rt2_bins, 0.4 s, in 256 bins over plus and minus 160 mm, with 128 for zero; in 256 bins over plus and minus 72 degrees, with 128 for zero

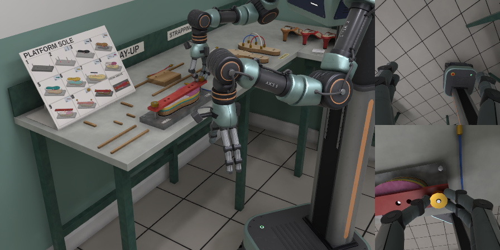R 343 -368 888, -1 1 -100, -87 -48 0, 21, tips 0 -20 146, 12 18 146, -12 19 147. L 528 333 972, 0 0 -100, 0 -100 0, 126, tips 0 75 145, 12 -74 147, -12 -74 147. Base. Camera 913 1260 1584, -27 -84 -47, -95 31 -2

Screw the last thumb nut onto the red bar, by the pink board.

0 127 128 128 128 128 134 241 128 124 130 128 131 129 128 131 130 128 128 128 128 128 128 0 128 128 128 128 128 128 128 128 128 128 128 128
